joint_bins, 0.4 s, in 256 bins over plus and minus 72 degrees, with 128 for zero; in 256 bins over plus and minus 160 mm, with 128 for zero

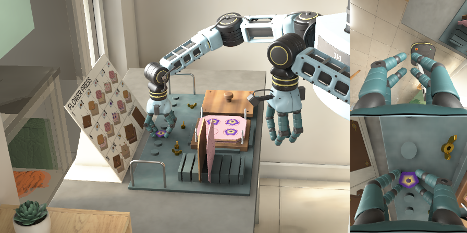R joints 82 50 -101 67 -88 72 42, 553 -369 28, 0 0 -100, -91 42 0, 28, tips 19 -22 131, 19 21 131, -19 22 131, -19 -22 131. L joints 115 66 -88 115 -69 108 -37, 392 260 316, 0 0 -100, 0 -100 0, 8, tips 19 12 131, 19 -12 131, -19 -12 131, -19 12 131. Torso joints 688. Base. Camera 931 1372 1028, -21 -86 -47, -96 27 -5

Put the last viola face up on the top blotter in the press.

139 135 129 141 128 138 134 29 128 128 128 128 128 128 128 128 128 128 128 128 128 128 128 128 128 128 128 17 128 128 128 128 128 128 128 128 128 128 128 128 127 128 128 128
